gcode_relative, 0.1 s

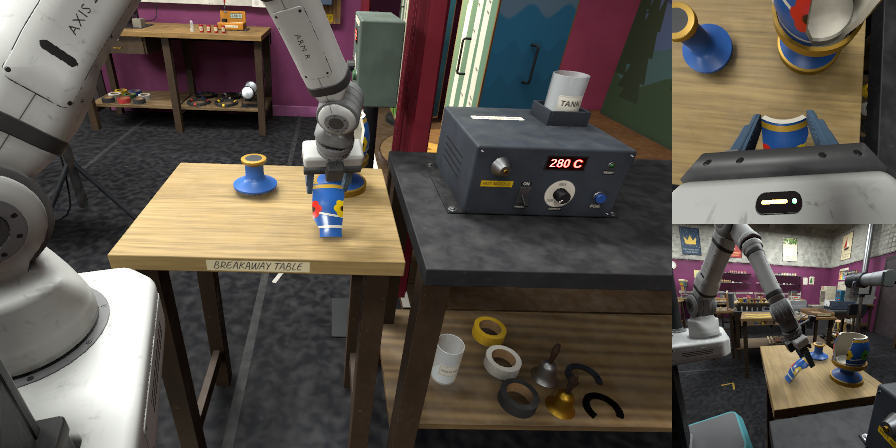R 398 -444 80, 48 -5 -88, -10 -99 0, 64. Camera -360 -228 465, 82 -26 -52, -28 -96 4

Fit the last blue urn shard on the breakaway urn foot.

G91 G1 X-2.3 Y0.4 Z3.8 A0.3 B1.8 C0.0 S61.7
